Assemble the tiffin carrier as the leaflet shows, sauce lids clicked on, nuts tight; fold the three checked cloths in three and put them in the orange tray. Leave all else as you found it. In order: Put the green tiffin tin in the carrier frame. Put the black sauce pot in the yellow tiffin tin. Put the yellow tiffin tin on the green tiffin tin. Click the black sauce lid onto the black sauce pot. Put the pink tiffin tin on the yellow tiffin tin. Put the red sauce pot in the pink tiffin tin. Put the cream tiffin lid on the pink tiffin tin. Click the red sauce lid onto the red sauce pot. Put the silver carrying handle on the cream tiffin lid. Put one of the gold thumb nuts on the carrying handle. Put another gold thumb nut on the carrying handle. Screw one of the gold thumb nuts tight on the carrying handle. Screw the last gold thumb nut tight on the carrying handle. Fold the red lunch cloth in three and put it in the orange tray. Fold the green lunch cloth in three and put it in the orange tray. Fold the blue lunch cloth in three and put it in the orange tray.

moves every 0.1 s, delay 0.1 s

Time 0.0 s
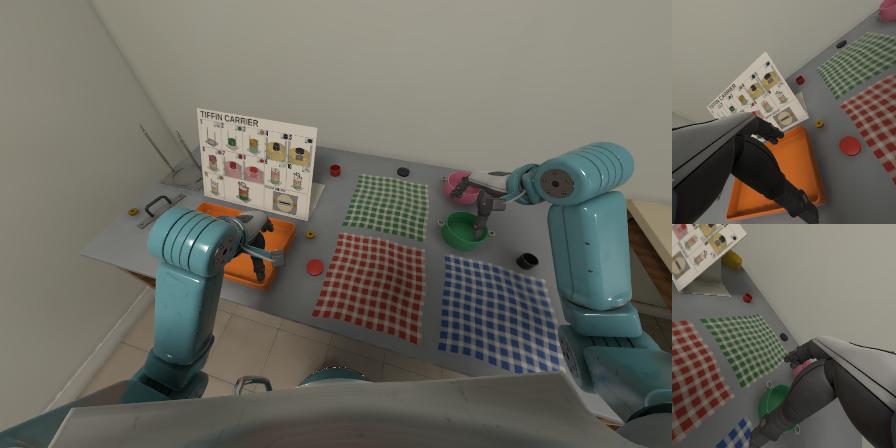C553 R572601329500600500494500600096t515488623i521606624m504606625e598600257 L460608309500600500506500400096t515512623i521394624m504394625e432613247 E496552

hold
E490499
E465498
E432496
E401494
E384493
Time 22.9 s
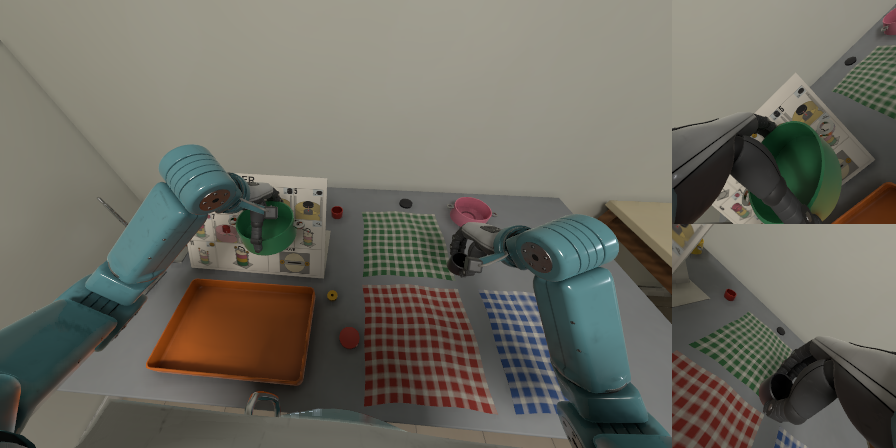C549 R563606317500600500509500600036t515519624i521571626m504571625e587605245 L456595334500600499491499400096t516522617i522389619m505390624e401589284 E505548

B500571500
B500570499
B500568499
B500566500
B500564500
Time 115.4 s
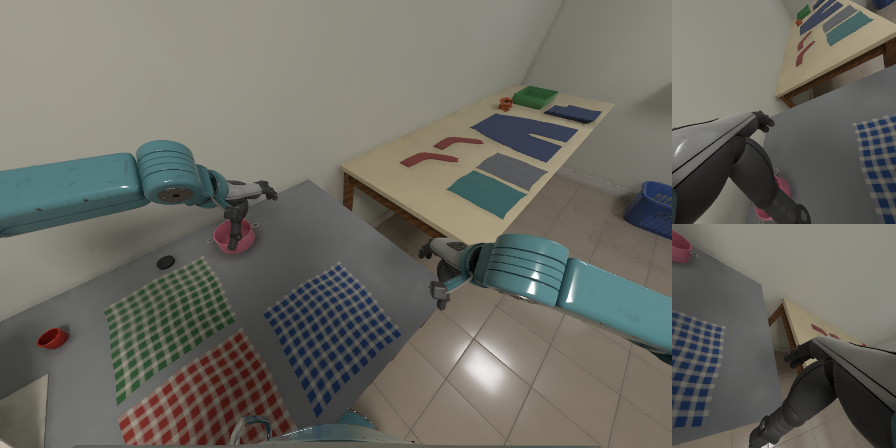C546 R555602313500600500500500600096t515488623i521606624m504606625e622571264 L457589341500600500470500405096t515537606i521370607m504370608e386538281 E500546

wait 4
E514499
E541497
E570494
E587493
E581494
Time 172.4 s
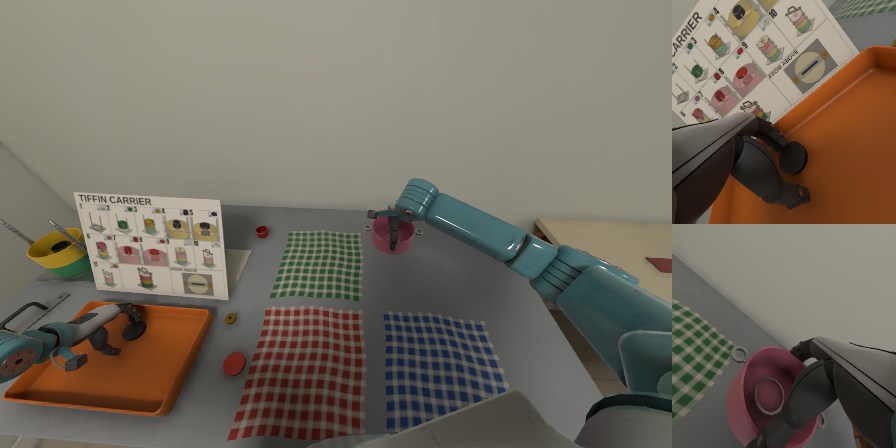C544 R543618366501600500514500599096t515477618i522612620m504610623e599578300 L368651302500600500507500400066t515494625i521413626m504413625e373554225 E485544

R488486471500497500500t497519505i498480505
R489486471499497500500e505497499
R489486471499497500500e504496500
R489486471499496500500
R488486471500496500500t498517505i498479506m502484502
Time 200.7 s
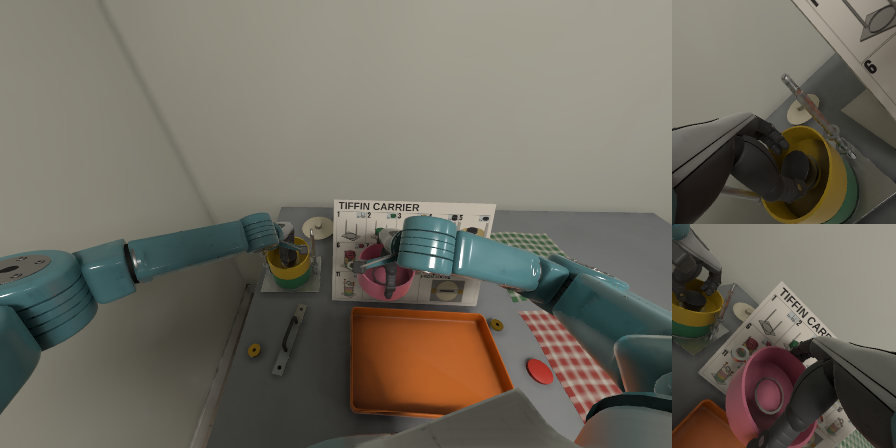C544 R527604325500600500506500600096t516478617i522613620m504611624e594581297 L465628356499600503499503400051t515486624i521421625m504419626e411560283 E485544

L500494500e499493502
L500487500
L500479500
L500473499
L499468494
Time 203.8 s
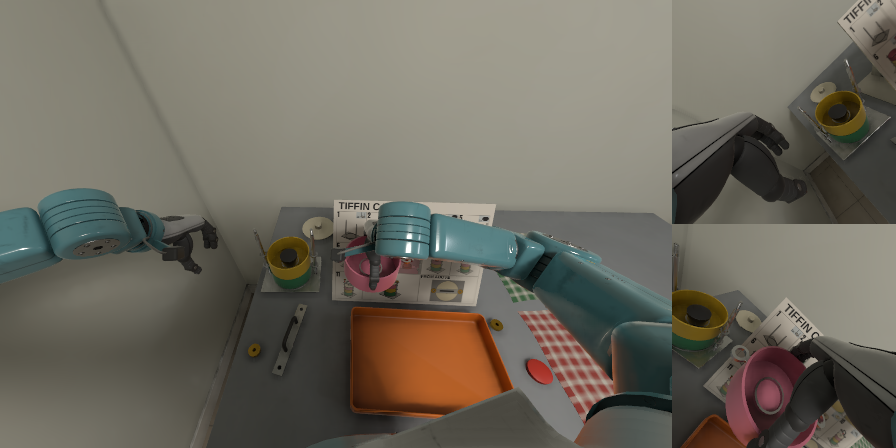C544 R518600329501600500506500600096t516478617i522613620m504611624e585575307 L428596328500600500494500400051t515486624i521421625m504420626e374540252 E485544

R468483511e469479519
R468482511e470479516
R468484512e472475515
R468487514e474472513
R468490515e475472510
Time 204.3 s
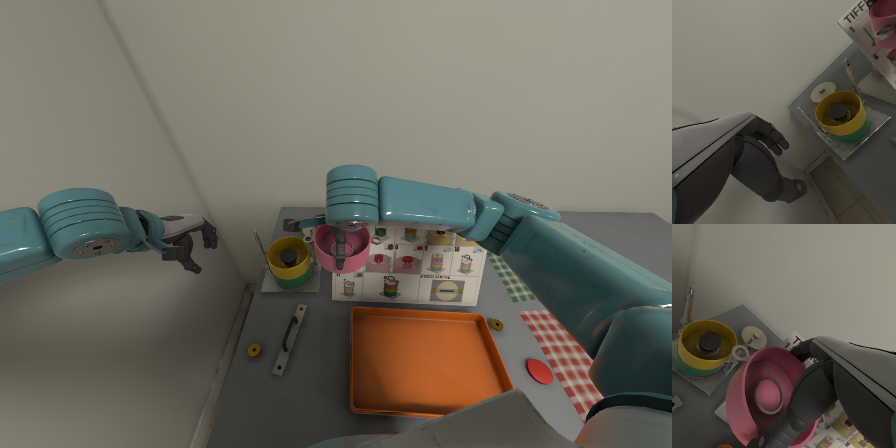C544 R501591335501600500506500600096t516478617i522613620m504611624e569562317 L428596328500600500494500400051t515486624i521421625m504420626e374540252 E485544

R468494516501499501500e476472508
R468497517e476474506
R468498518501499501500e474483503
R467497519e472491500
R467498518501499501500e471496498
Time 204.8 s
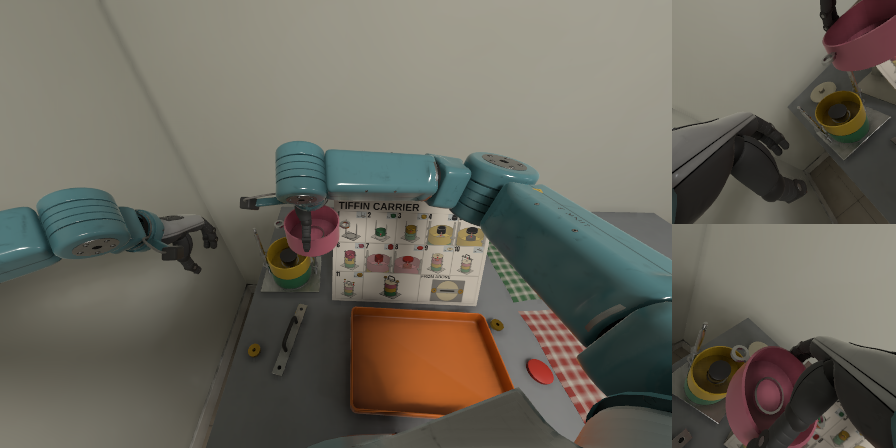C544 R482588345500600500505500600096t516478617i522613620m504611624e552548321 L428596328500600500494500400051t515486624i521421625m504420626e374540252 E485544

R468499518e470498496
R469502517502499501500e471499495
R471506516e473501494
R480515512e481505495
R489521507
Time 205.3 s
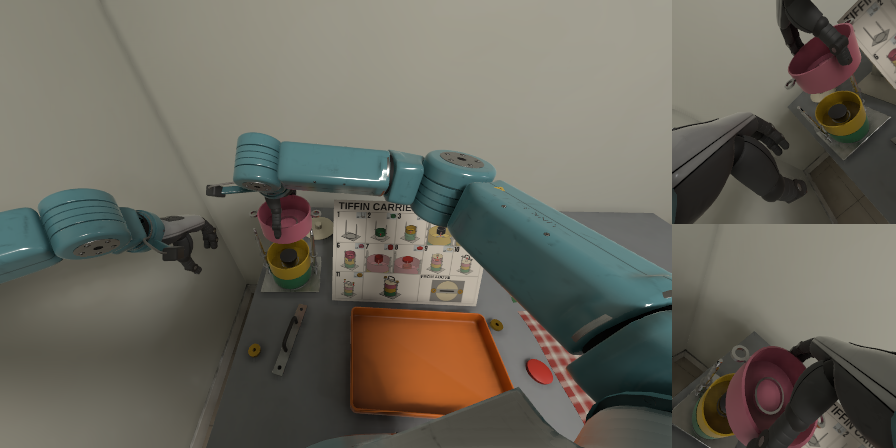C544 R466590354499600502504498600096t516478617i522613620m504611624e537548319 L428596328500600500494500400051t515486624i521421625m504420626e374541252 E485544

R496521503
R499515501
R500508500
hold
hold
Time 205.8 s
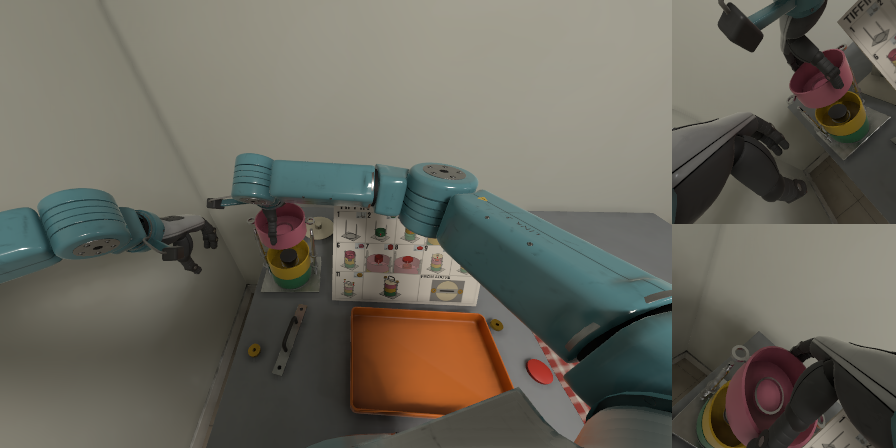C544 R464598356499600502504498600096t516478617i522613620m504611624e536552318 L428596328500600500494500400051t515486624i521421625m504420626e374540252 E485544

hold
R500500500
hold
R500501500
R500503500
R500504500
R500504500
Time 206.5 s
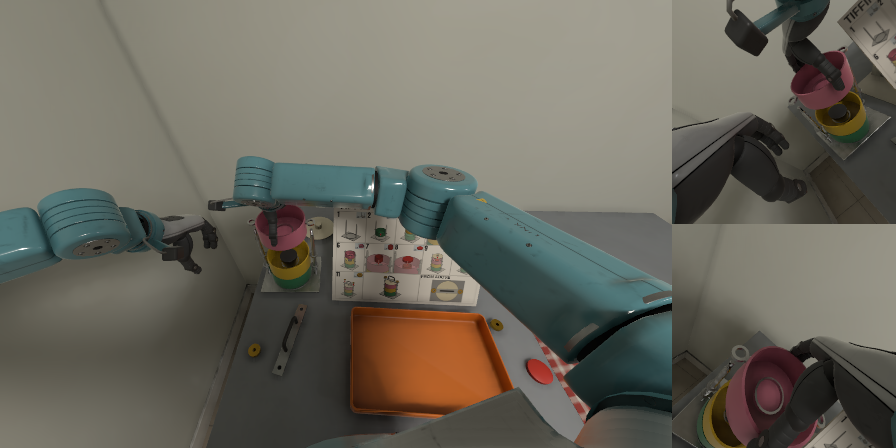C544 R464599356499600502504498600096t516478617i522613620m504611624e536552318 L428596328500600500494500400051t515486624i521421625m504420626e374540252 E485544

R500504500
R500505500
R500505500
R500505500
R500504500
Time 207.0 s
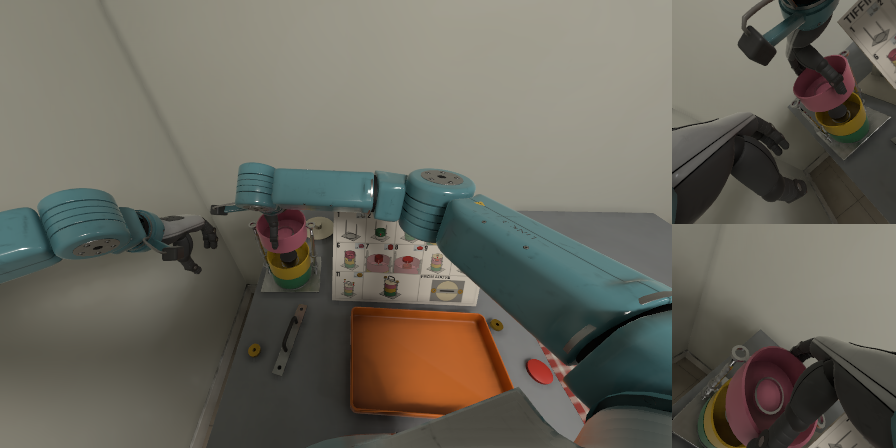C544 R464601356499600502504498600096t516478617i522613620m504611624e536553317 L428596328500600500494500400051t515486624i521421625m504420626e374540252 E485544

R500504500
R500504500
R500505500
R500505500
R500505499
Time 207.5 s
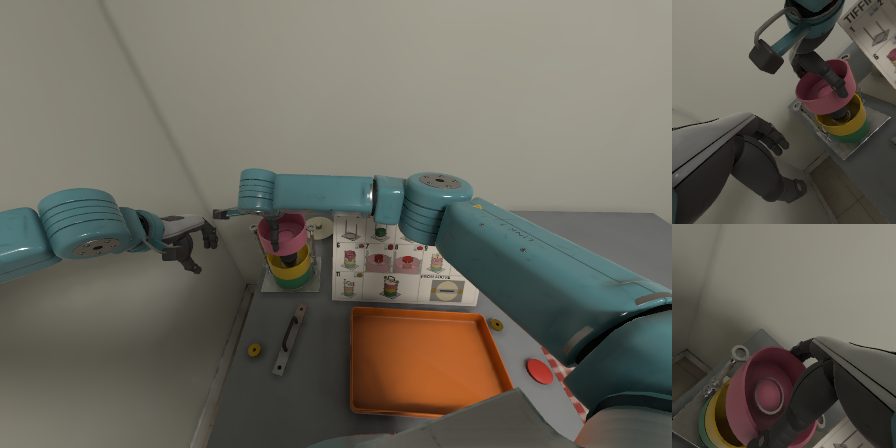C544 R464604356499600502504498600096t516478617i522613620m504611624e536555317 L428596328500600500494500400051t515486624i521421625m504420626e374540252 E485544

R499504499
R499504500
R500505500
R500505500
R500504500
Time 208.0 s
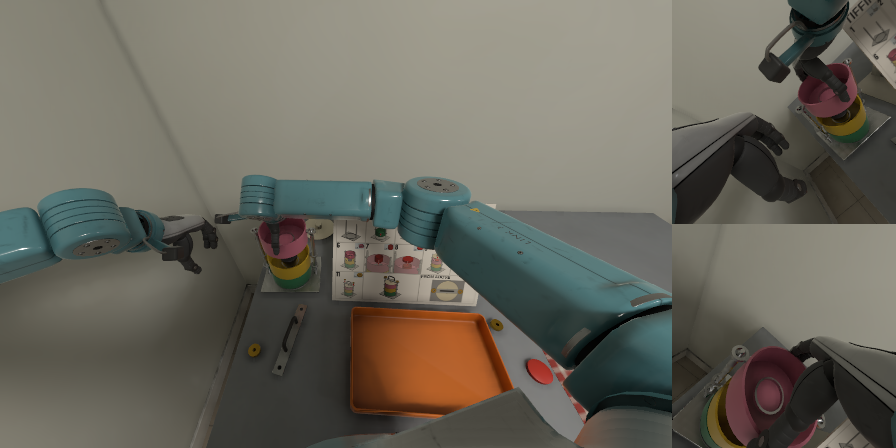C544 R464607356499600502504498600096t516478617i522613620m504611624e536557317 L428596328500600500494500400051t515486624i521421625m504420626e374540252 E485544

R500504500
R500505500
R500505500
R500505500
R500504500
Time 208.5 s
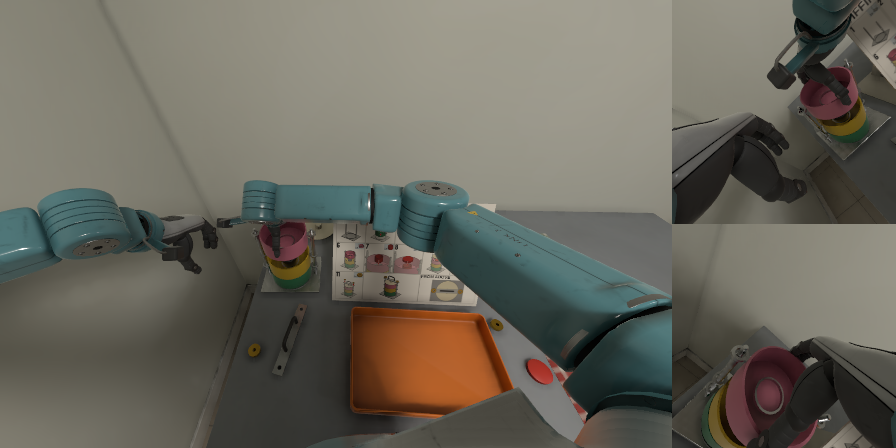C544 R464609356499600502504498600096t516478617i522613620m504611624e536558316 L428596328500600500494500400051t515486624i521421625m504420626e374540252 E485544

R500504500500499500500
R500504500
R500505500
R500505500
R500505500
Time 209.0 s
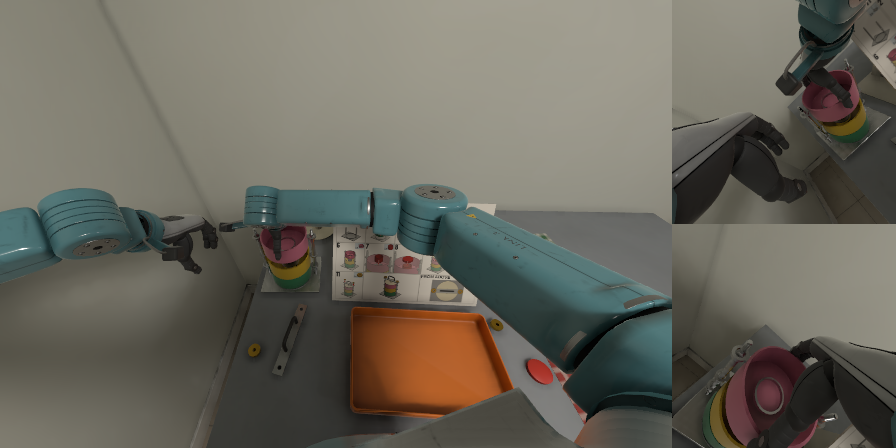C544 R464612356499600502503498600096t516478617i522613620m504611624e536559316 L428596328500600500494500400051t515486624i521421625m504420626e374540252 E485544

R500504500
R500504499
R500505499
R500505500
R500504501e499499500
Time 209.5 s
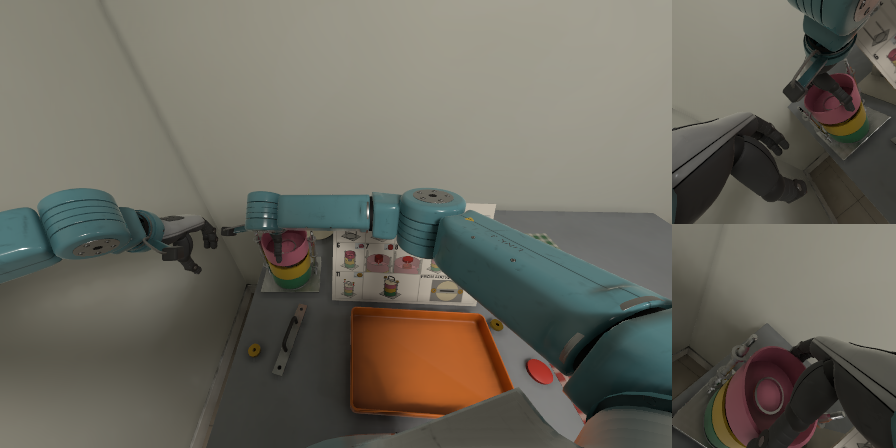C544 R464615356499600502503498600096t516478617i522613620m504611624e536561315 L428596328500600500494500400051t515486624i521421625m504420626e374540252 E485544

R500504501e499497501
R500504500e499500500
R500505500
R500505500
R500505500
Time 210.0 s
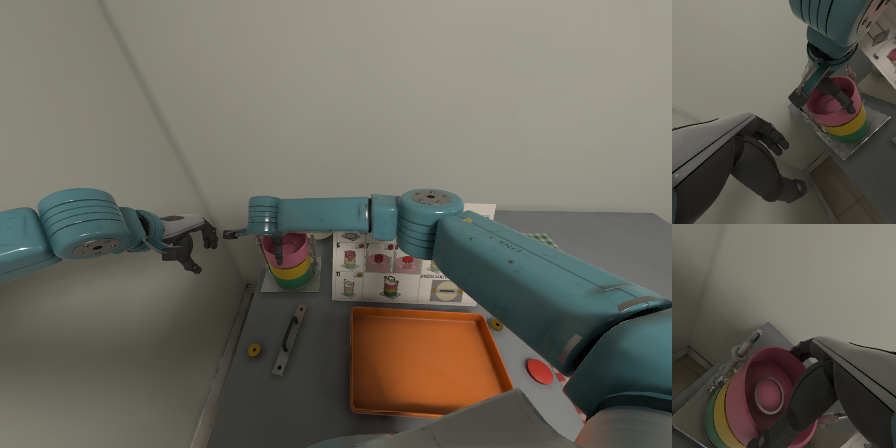C544 R464618356499600502503498600096t516478617i522613620m504611624e536561315 L428596328500600500494500400051t515486624i521421625m504420626e374540252 E485544

R500504500
R500504500
R500504500
R500503500
R500500500
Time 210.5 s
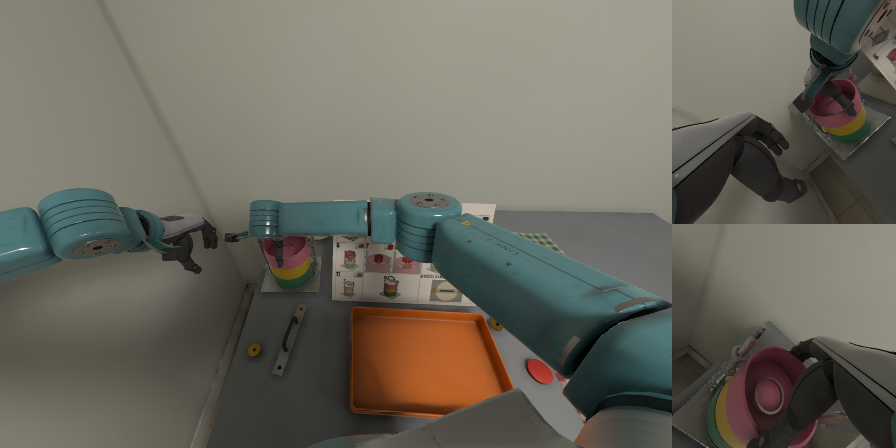C544 R464619356499600502503498600096t516478617i522613620m504611624e535562315 L428596328500600500494500400051t515486624i521421625m504420626e374540252 E485544

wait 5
Rt498502501i498489504m501491501
Rt498501501i499495502m501496501
Rt500500499i500501500m500501500
Rt500499499i500501499m500501499
Rt501499499i500501499m500501499
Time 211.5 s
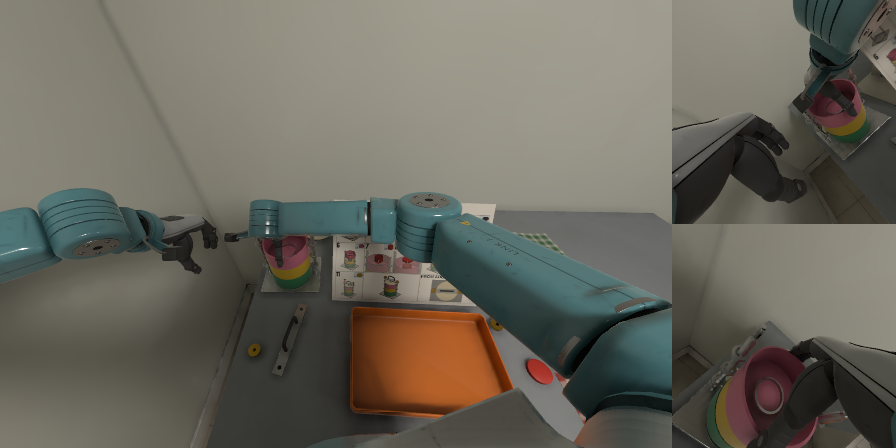C544 R464619356499600502503498600096t515477617i522615619m504612624e535562315 L428596328500600500494500400051t515486624i521421625m504420626e374540252 E485544

Rt499498498i500501499m500501498
Rt500496497i500503497m500503497
Rt498490492i500510492m500515488
Rt499487488i499513489m500516486
Rt499489490
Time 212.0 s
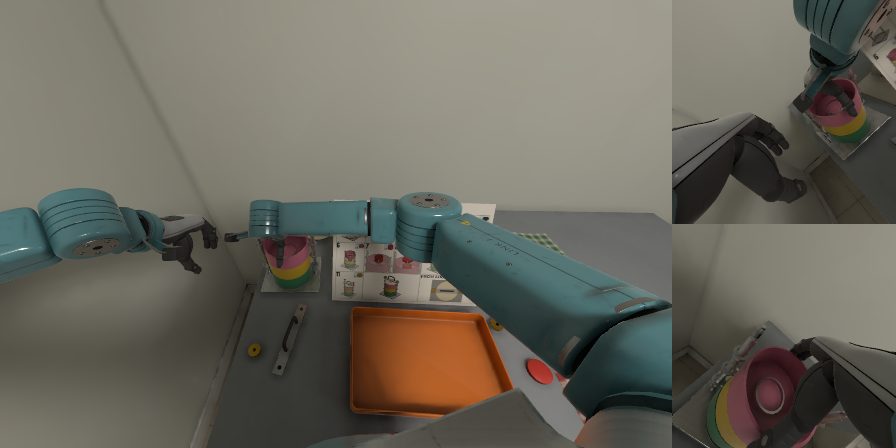C544 R464619356499600502503498600096t515469612i522622613m504622616e535562315 L428596328500600500494500400051t515486624i521421625m504420626e374540252 E485544

Rt500496496
Rt501499500i500502499m500502499
hold
hold
R500495500
R500490500
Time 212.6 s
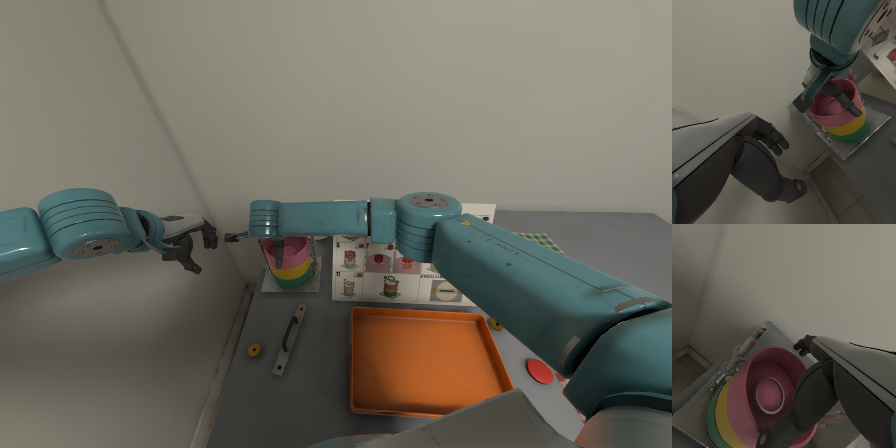C544 R464619356499600502503498600096t515463606i521630607m504631608e535562315 L428596328500600500494500400051t515486624i521421625m504420626e374540252 E485544

R500484500
R500480500
R500478500
R500479499
R500482500
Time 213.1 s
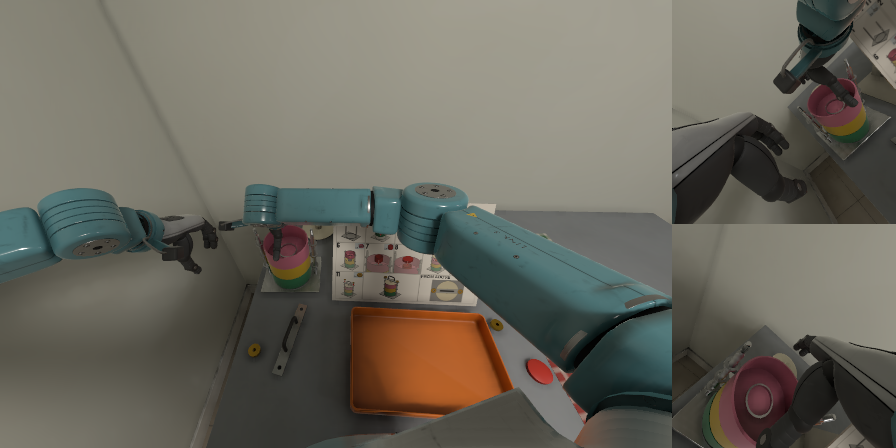C544 R464610356499600502503498600096t515463606i521630607m504631608e536559316 L428596328500600500494500400051t515486624i521421625m504420626e374540252 E485544

R500487500
R500493500
hold
hold
R500494500
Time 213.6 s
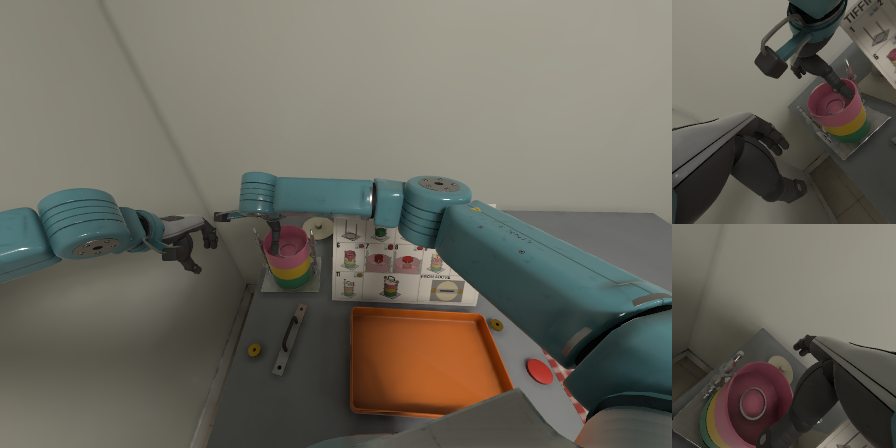C544 R464605356499600502503498600096t515463606i521630607m504631608e536556317 L428596328500600500494500400051t515486624i521421625m504420626e374540252 E485544

R500486500
R501476500e501485503
R504470498e504483504
R514472491500498500500e517486507
R527480484499496500500
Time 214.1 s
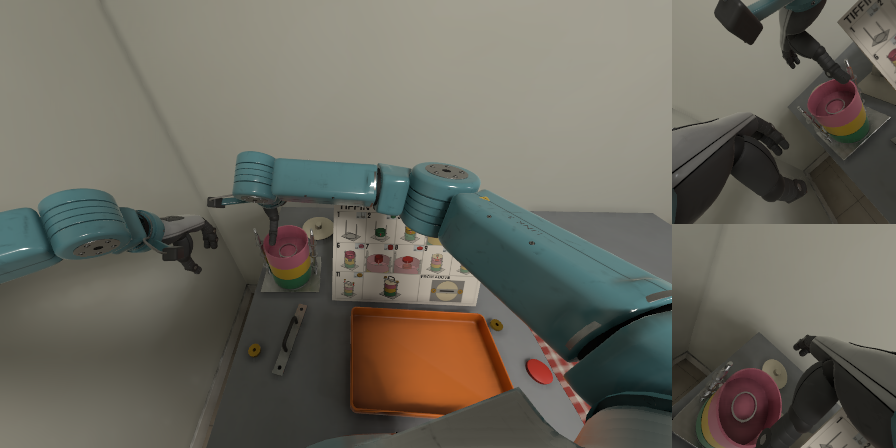C544 R465595355499600503503497600096t515463606i521630607m504631608e537551318 L428596328500600500494500400051t515486624i521421625m504420626e374540252 E485544

R536490479499495499500
R539497476499494499500
R539501475498494499500
R540502476498494499500
R541504477499494499500e544501497
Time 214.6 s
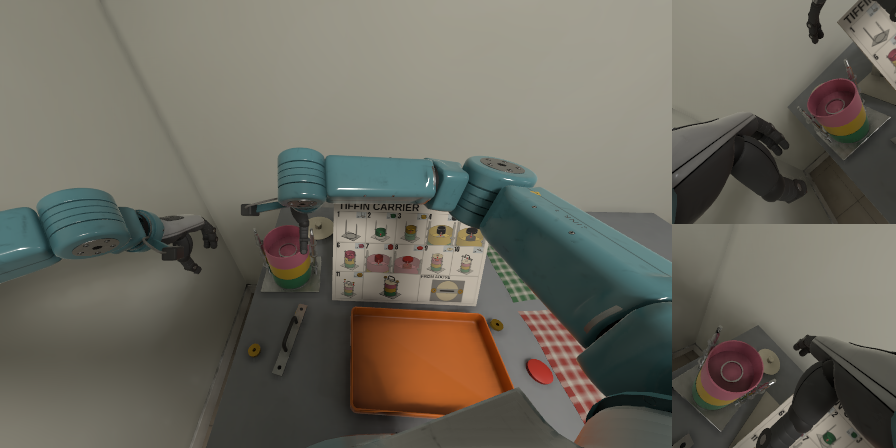C544 R486591342499600501492499600096t515463606i521630607m504631608e561551321 L428596328500600500494500400051t515486624i521421625m504420626e374540252 E485544

R541505478499494499500
R542507481498493499500
R543509485499493500500
R544512488499493500500
R544513490499492499500
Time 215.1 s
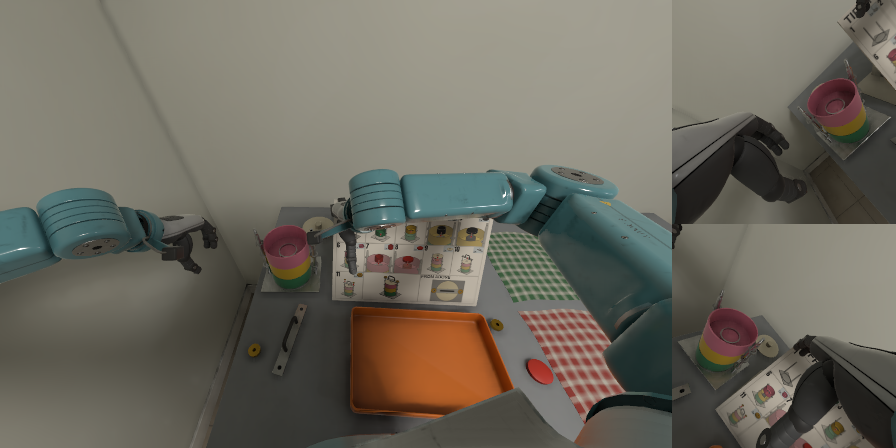C544 R508595333499600501479499598096t515463606i521630607m504631608e587552314 L428596328500600500494500400051t515486624i521421625m504420626e374540252 E485544

R544514491499492499500
R543514492500493500500e550494467
R539512493500493500500
R534510494500494500500
R526508495499496500500
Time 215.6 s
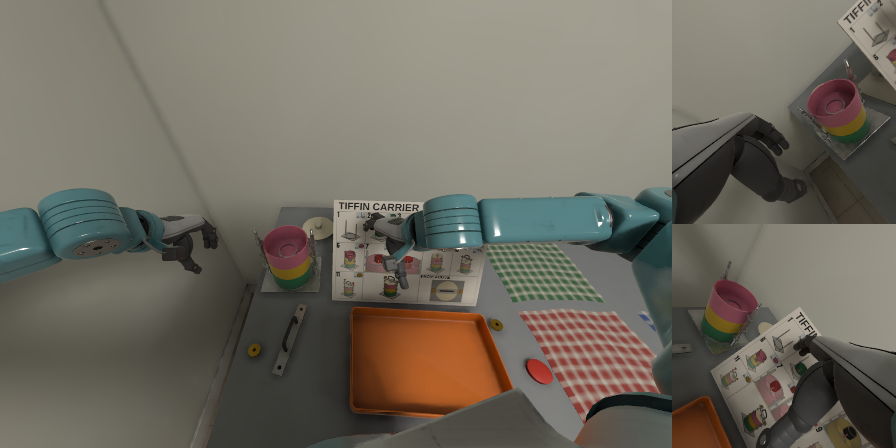C544 R528601329500600500467500595096t515463606i521630607m504631608e608551301 L428596328500600500494500400051t515486624i521421625m504420626e374540252 E485544

R518505496499497500500
R509502499
R503501500
hold
hold
hold
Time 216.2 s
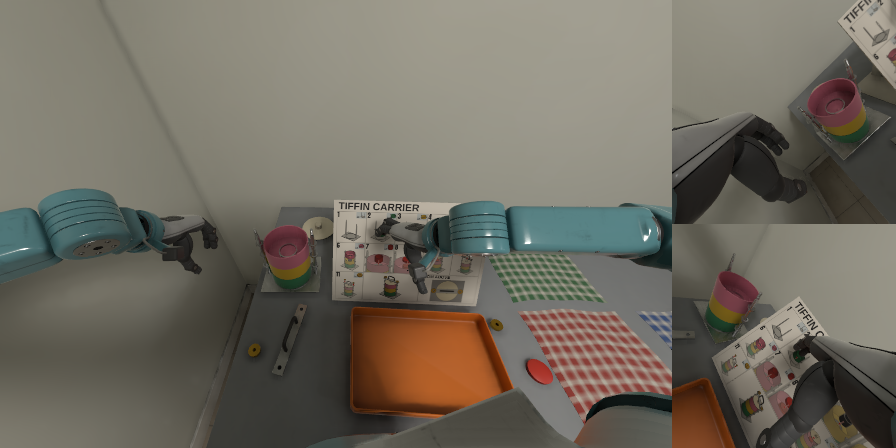C544 R534603327500600500464500593096t515463606i521630607m504631608e616549292 L428596328500600500494500400051t515486624i521421625m504420626e374540252 E485544

B499497500
B498490500
B496479500
B493467500
B490457501
B489449501
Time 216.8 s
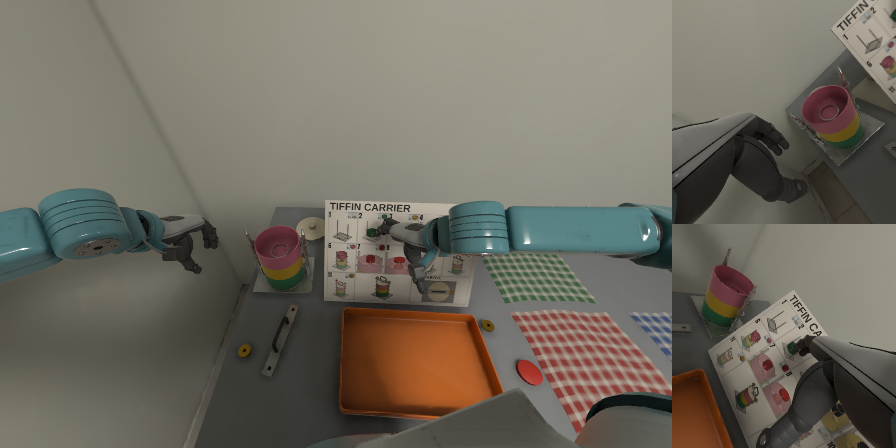C544 R536603329500600500463500593096t515463606i521630607m504631608e619549295 L430597329500600500495500400051t515486624i521421625m504420626e377541252 E485544

B488443501
B487439501
B487437501
B487437500
B487440500
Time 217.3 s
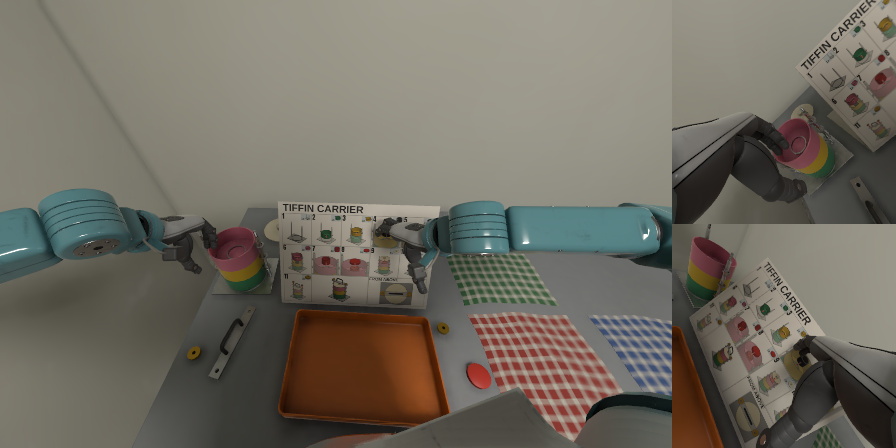C543 R540602327500600500462500593096t515463606i521630607m504631608e622548294 L433595326500600500496500400051t515486624i521421625m504420626e381539249 E485544

B488444501
B489451501
B491459501
B493468500
B496479500
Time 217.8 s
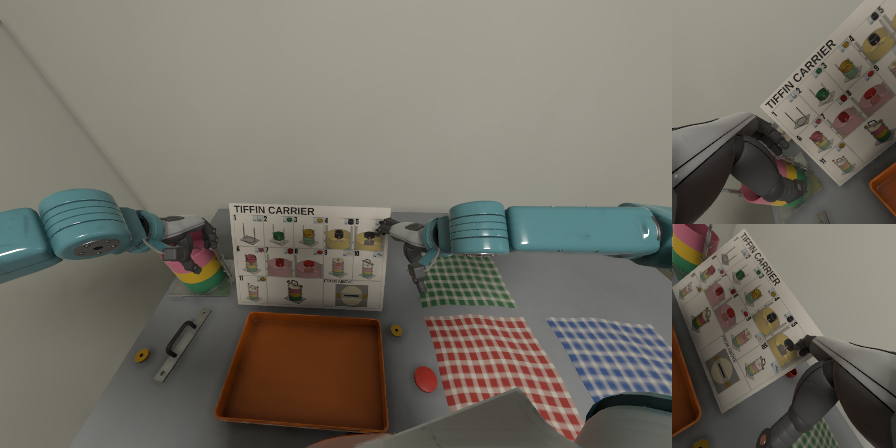C544 R536604326500600500463500593096t515463606i521630607m504631608e618551292 L430598326499600500495500400051t515486624i521421625m504420626e376542249 E485544

B498490500
hold
hold
hold
hold
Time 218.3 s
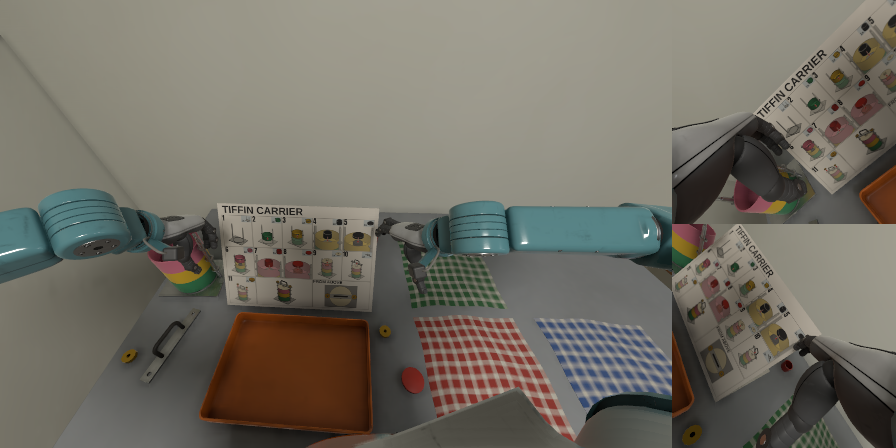C544 R534602326500600500464500593096t515463606i521630607m504631608e616548291 L427595326500600500494500400051t515486624i521421625m504420626e374539250 E485544

hold
hold
hold
Rt500501501i500498502m500499501
Rt500507507i500492508m500495505
Rt500515512i500485512m500491508
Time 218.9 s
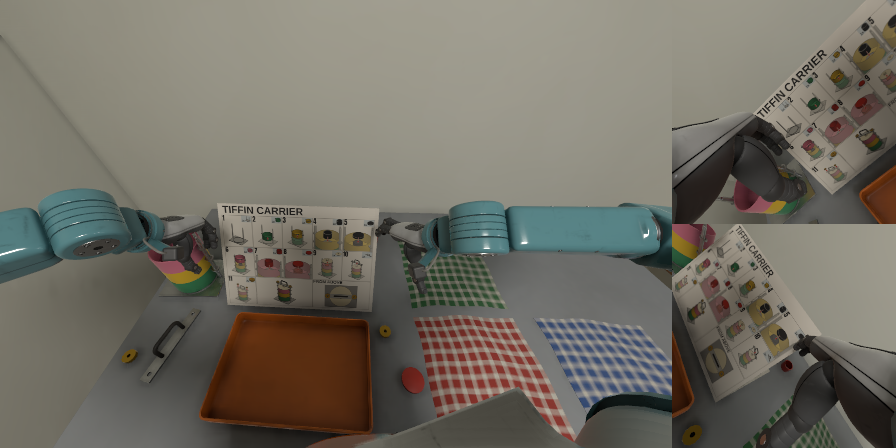C544 R534602326500600500464500593096t515464607i521629608m504630609e616548291 L428595326500600500494500400051t515486624i521421625m504420626e374539250 E485544

Rt501519514i500480514m500482514
Rt501518510i500483510m500481512
Rt502512506i500489506
Rt499506502m500492503
Rt499502501m500497502
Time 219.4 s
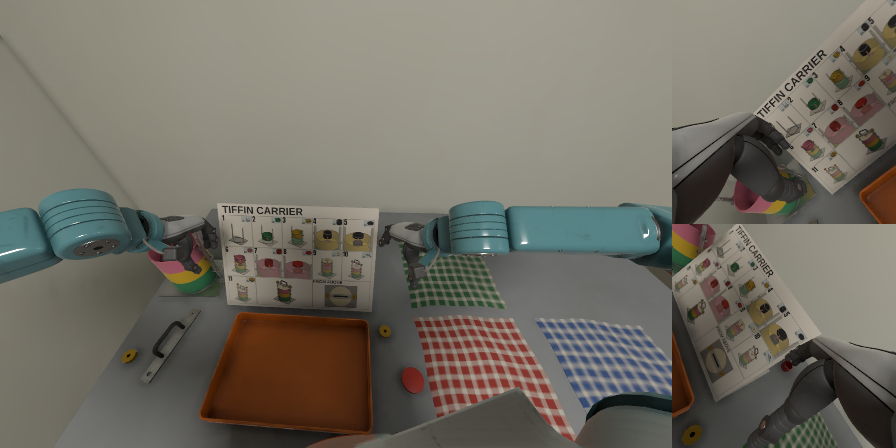C544 R534602326500600500464500593096t516485622i521608623m504610624e616548291 L428595326500600500494500400051t515486624i521421625m504420626e374539250 E485544

Rt499504501i500499500m500496501
R503501502500499500500t500509502i500495501m500492501
R507503506500498500500t500514501i500490500m500488500
R513505510500497500500t500514501i500491500m500488500
R517507514500495500500t500511500m500488500
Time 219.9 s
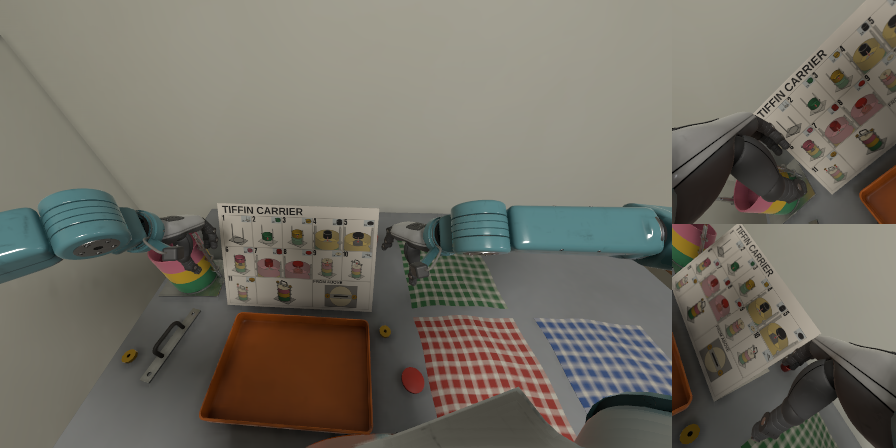C544 R536602327500600500462500593087t516496625i521598627m504600625e617548290 L428595326500600500494500400051t515486624i521421625m504420626e374539250 E485544

R523509518500493500500t500503500i500493499m500495500
R526510522500492500500t500503500i500497500m500495500
R527511524500492500500i500496500
R526512524501492500500t500503500i501500500m500499500
R522514526501493500500t500498500i500501500m500499500
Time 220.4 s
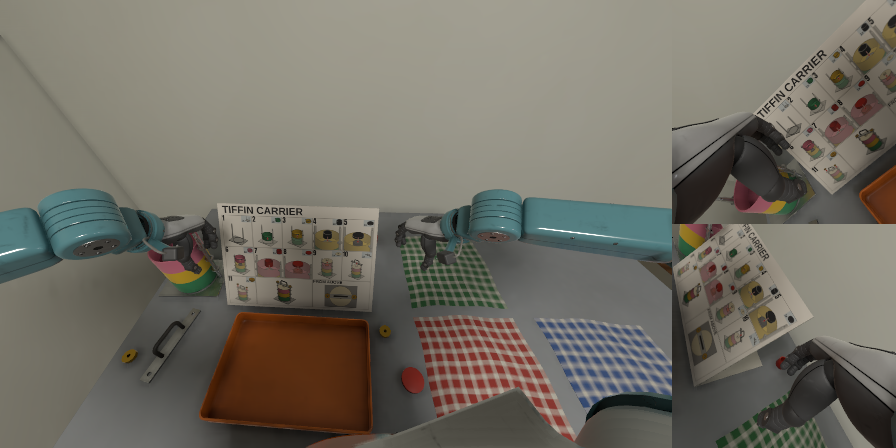C544 R547607337500600499451501587067t515506625i521588626m504588625e623545282 L428595326500600500494500400051t515486624i521421625m504420626e374539250 E485544

R516516529500493500500t500501500i500499500m500499500
R508517532500493500500t500506500i500495500m500497500
R501517533500494500500t500513500i500491500m500495500
R495518532501495500500t500499500i500500499m500501500
R493518532501495500500i500503500m500502500
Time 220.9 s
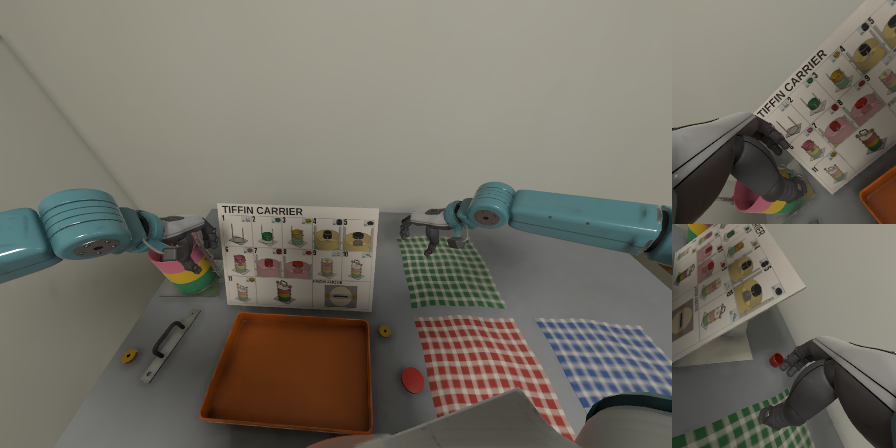C544 R554615352500600499441500580057t516512625i521584626m504585625e620548286 L428595326500600500494500400051t515486624i521421625m504420626e374539250 E485544

R493518532500495500500e479509524
R493518533500495500500
R492518533501495499500
R491519531501495499500
R487519528501496500500
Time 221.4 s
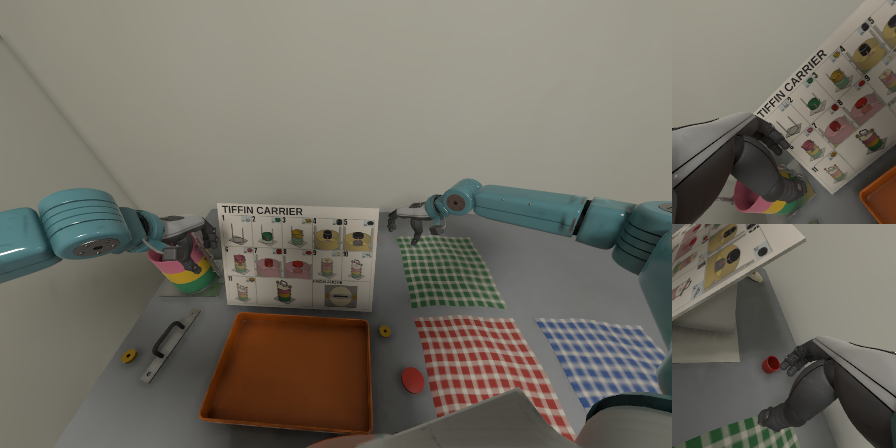C544 R550625370500600499433500575065t515507625i521587626m504587625e608554298 L428595326500600500494500400051t515486624i521421625m504420626e374539250 E485544

R483519526501497500500
R478520521
R473519517
R473517513
R475515510
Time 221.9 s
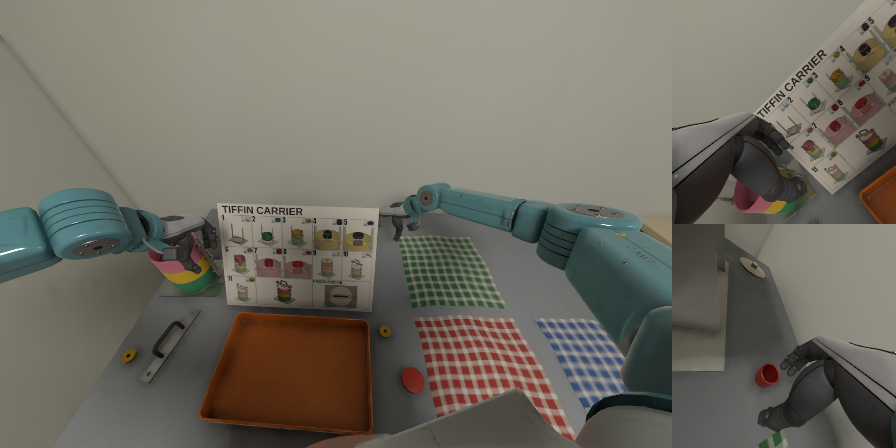C544 R540635382500600500430500571065t515507625i521587626m504587625e591562308 L428595326500600500494500400051t515486624i521421625m504420626e374539250 E485544

R481512507
R485508506
R492505503
R497502501
hold
